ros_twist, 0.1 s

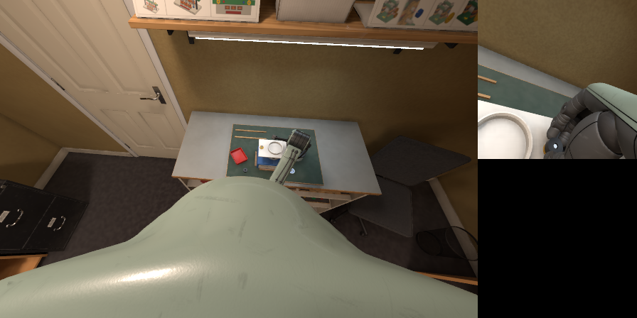R 576 -258 176, 0 -1 -100, 88 -48 0, 16, tips 20 38 148, 30 73 149, 8 74 149, -13 52 67. Camera 95 3 915, 47 2 -88, 4 -100 0

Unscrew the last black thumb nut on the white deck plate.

twist: {linear: {x: 0.001, y: 0.002, z: 0.008}, angular: {x: 0.08, y: -0.01, z: 1.34}}
gripper: {position: 0.002}
thumb: {thumb_x: 0.000, thumb_y: 0.000, thumb_z: 0.000}
index: {index_x: 0.000, index_y: 0.000, index_z: 0.000}
middle: {middle_x: 0.000, middle_y: 0.000, middle_z: 0.000}
ring: {ring_x: 0.000, ring_y: 0.000, ring_z: 0.000}
